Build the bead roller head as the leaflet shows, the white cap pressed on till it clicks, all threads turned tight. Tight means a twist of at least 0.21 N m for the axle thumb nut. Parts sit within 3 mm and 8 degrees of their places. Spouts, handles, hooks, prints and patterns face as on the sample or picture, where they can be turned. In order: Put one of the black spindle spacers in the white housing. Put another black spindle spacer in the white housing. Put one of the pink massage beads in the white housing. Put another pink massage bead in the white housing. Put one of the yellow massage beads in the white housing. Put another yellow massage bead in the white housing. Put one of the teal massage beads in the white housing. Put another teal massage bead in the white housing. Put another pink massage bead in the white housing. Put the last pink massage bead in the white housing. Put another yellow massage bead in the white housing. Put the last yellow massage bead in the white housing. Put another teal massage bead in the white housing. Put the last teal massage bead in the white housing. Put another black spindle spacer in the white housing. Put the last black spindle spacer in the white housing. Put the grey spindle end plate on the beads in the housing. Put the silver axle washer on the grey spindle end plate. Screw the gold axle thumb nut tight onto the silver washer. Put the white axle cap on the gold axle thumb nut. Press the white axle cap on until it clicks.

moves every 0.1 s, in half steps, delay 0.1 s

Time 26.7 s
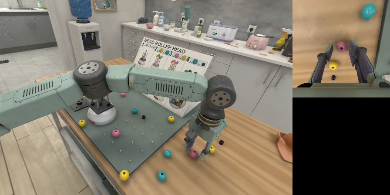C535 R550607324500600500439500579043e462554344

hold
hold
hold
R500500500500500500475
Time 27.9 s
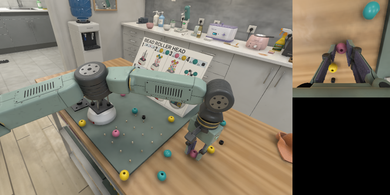C535 R550609324500600500439500579026e462554345

R496482502
R490462505500498500500
R472452516500492500500
R452448529500486500500
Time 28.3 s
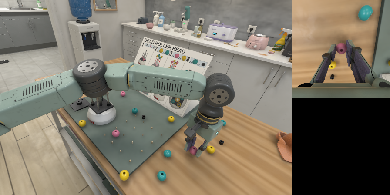C535 R548604325500600500438500579026e461552346

R431448540500480500500e440454562
R420448543499478502500
R416448547499476502500
R417450548499476502500
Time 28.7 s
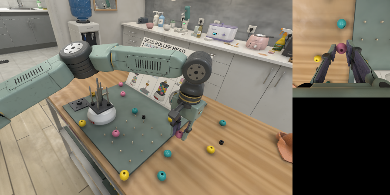C535 R533593334501600500427500569026e449543358

R415450549499476502500
R416450547498476503500e426480546
R416450547499476502500e429490544
R417450548499476502500
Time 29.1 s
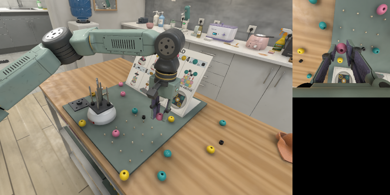C535 R515582344501600500416501554026e432536369

R417450548499476502500
R416448547501476503500
R416450547501478503500
R417450548499478502500
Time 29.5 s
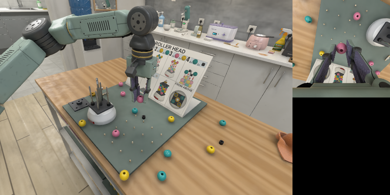C535 R497571354501600500408500538026e414532376

R417450548499476502500
R417450548499476502500
R412454550499476502500
R412462550499476502500
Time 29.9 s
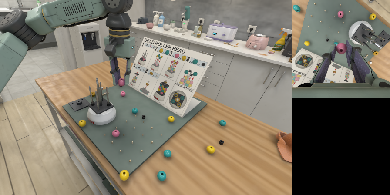C535 R478560365501600500402501522026e395527378

R412474550499476502500e414490495
R415486549499478502500
R435494538500484500500
R455498529502488501500
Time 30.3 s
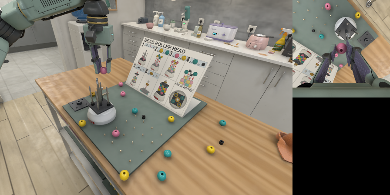C535 R460555375501600500400501505026e377526378

R477500514501494503500
hold
hold
hold
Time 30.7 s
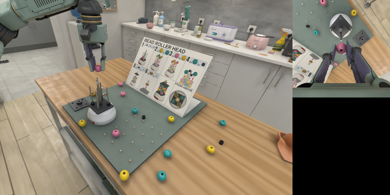C535 R456555377500600500400500501026e371527377

R501518498
R501538498
R501550498
R501550498
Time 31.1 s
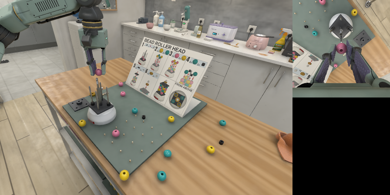C535 R456561377499600500400499501026e371528378

R500540500
R500530500
R500532500
R500540500
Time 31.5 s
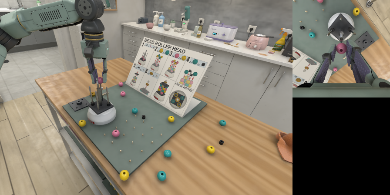C535 R456569377500600500400500501026e369532380

R500550500
R500556500e491520507
R500558500e490520505
R500556500
